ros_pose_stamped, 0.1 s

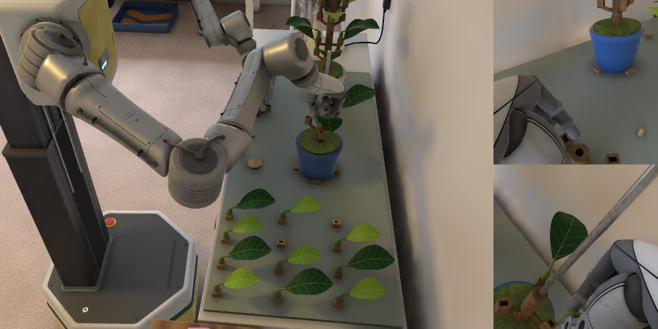R 667 -112 228, -1 1 -100, 96 28 -1, 0, tips 17 40 134, 17 62 135, 7 49 68, -11 47 60. L 505 178 72, -16 -44 -89, -94 34 0, 23, tips 14 -24 134, 16 -78 136, 7 -47 80, -11 -43 71. Base. Camera 509 -1104 998, -2 73 -68, 100 2 -1
right_pose: {position: {x: 0.6672, y: -0.1125, z: 0.2282}, orientation: {x: -0.599, y: -0.801, z: -0.002, w: 0.008}}
right_gripper: {position: 0.0000}
right_thumb: {thumb_x: 0.0168, thumb_y: 0.0397, thumb_z: 0.1339}
right_index: {index_x: 0.0172, index_y: 0.0621, index_z: 0.1353}
right_middle: {middle_x: 0.0070, middle_y: 0.0492, middle_z: 0.0677}
right_ring: {ring_x: -0.0106, ring_y: 0.0470, ring_z: 0.0602}
left_pose: {position: {x: 0.5048, y: 0.1780, z: 0.0722}, orientation: {x: 0.558, y: -0.795, z: 0.137, w: 0.196}}
left_gripper: {position: 0.0227}
left_thumb: {thumb_x: 0.0142, thumb_y: -0.0237, thumb_z: 0.1338}
left_index: {index_x: 0.0161, index_y: -0.0780, index_z: 0.1358}
left_middle: {middle_x: 0.0070, middle_y: -0.0472, middle_z: 0.0797}
left_ring: {ring_x: -0.0106, ring_y: -0.0433, ring_z: 0.0712}
base: {forward: 0.0000, left: 0.0000, turn_left: 0.000}

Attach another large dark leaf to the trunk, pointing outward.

right_pose: {position: {x: 0.6696, y: -0.1048, z: 0.2146}, orientation: {x: -0.614, y: -0.789, z: 0.000, w: -0.001}}
right_thumb: {thumb_x: 0.0174, thumb_y: 0.0479, thumb_z: 0.1313}
right_index: {index_x: 0.0181, index_y: 0.0552, index_z: 0.1324}
right_middle: {middle_x: 0.0070, middle_y: 0.0491, middle_z: 0.0675}
right_ring: {ring_x: -0.0106, ring_y: 0.0463, ring_z: 0.0604}
left_pose: {position: {x: 0.5046, y: 0.1777, z: 0.0724}, orientation: {x: 0.557, y: -0.795, z: 0.137, w: 0.196}}
left_thumb: {thumb_x: 0.0134, thumb_y: -0.0232, thumb_z: 0.1341}
left_index: {index_x: 0.0161, index_y: -0.0772, index_z: 0.1359}
left_middle: {middle_x: 0.0070, middle_y: -0.0473, middle_z: 0.0800}
left_ring: {ring_x: -0.0106, ring_y: -0.0436, ring_z: 0.0707}
base: {forward: 0.0001, left: 0.0001, turn_left: 0.000}
